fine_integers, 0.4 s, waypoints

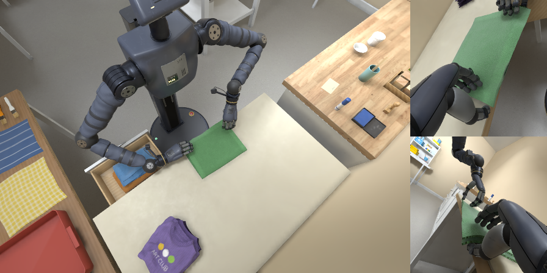R 325 -128 808, 11 70 -71, 11 70 71, 43, tips 15 18 125, 21 76 125, 4 76 125, -12 76 122, -28 78 109. L 351 135 826, 1 -1 -100, -69 73 -1, 42, tips 15 -19 124, 21 -76 125, 4 -76 125, -13 -76 122, -27 -78 109. Base. Camera 659 -293 1839, -29 26 -92, 64 77 2
32523,-12841,80761,2150,28444,11752,4251,1493,1821,12452,2109,7571,12518,408,7575,12544,-1236,7602,12162,-2761,7783,10912,35076,13539,82645,-11587,29184,-180,4215,1532,-1852,12385,2133,-7558,12530,374,-7577,12545,-1264,-7606,12154,-2717,-7791,10900,0,0,0

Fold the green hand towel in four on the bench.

32512,-12091,80761,2162,28425,11752,4241,1525,1768,12436,2112,7565,12516,411,7572,12544,-1233,7606,12158,-2752,7767,10906,35080,13428,82469,-11581,29180,-196,4214,1528,-1804,12384,2071,-7551,12511,371,-7592,12524,-1268,-7610,12150,-2728,-7736,10926,-13,0,0
